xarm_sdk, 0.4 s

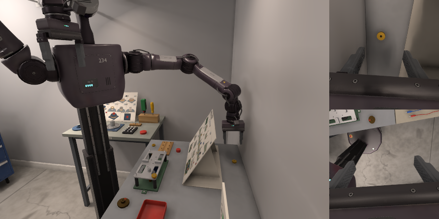R 334 -135 606, 0 0 -100, 59 -81 0, 110. L 459 583 137, 4 4 -100, -77 -63 -5, 71. Base. Camera 962 -231 622, -78 56 -30, 60 80 -5
right.set_servo_cartesian([333.8, -135.4, 605.7, 179.9, 0.0, 36.3])
right.set_gripper_position(850)
left.set_servo_cartesian([458.6, 582.8, 136.6, -176.9, 0.2, -50.5])
left.set_gripper_position(549)
base.move(0.0, 0.0, 0.0)

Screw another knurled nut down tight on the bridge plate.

right.set_servo_cartesian([333.9, -135.5, 605.6, 179.9, 0.0, 36.3])
left.set_servo_cartesian([459.1, 583.5, 55.9, -176.7, 0.0, -50.1])
base.move(0.0, 0.1, 0.0)
